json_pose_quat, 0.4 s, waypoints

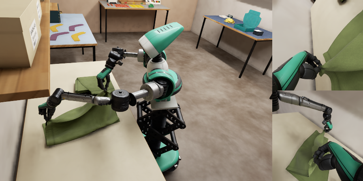R 399 143 1019, -17 19 -97, 81 58 -3, 0, tips 19 45 122, 26 56 126, 6 51 123, -10 43 56, -22 42 51. L 709 354 915, 14 30 -95, -69 71 12, 0, tips 18 -50 120, 25 -59 126, 5 -45 120, -10 -43 56, -22 -42 51. Base. Camera 276 1220 1748, -6 -83 -56, -100 1 9
{"right": {"position": [0.399, 0.143, 1.019], "rotation": [0.120, -0.457, -0.880, -0.044], "gripper": 0.000, "thumb": [0.019, 0.045, 0.122], "index": [0.026, 0.056, 0.126], "middle": [0.006, 0.051, 0.123], "ring": [-0.010, 0.043, 0.056], "little": [-0.022, 0.042, 0.051]}, "left": {"position": [0.709, 0.354, 0.915], "rotation": [0.119, -0.362, 0.917, 0.114], "gripper": 0.000, "thumb": [0.018, -0.050, 0.120], "index": [0.025, -0.059, 0.126], "middle": [0.005, -0.045, 0.120], "ring": [-0.010, -0.043, 0.056], "little": [-0.022, -0.042, 0.051]}, "base": [0.000, 0.000, 0.000]}

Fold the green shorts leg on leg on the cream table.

{"right": {"position": [0.399, 0.142, 1.019], "gripper": 0.001, "thumb": [0.022, 0.081, 0.099], "index": [0.019, 0.034, 0.115], "middle": [0.004, 0.036, 0.113], "ring": [-0.011, 0.043, 0.056], "little": [-0.021, 0.041, 0.052]}, "left": {"position": [0.709, 0.353, 0.915], "rotation": [0.118, -0.364, 0.918, 0.108], "thumb": [0.021, -0.081, 0.100], "index": [0.019, -0.033, 0.115], "middle": [0.005, -0.036, 0.114], "little": [-0.021, -0.042, 0.051]}}
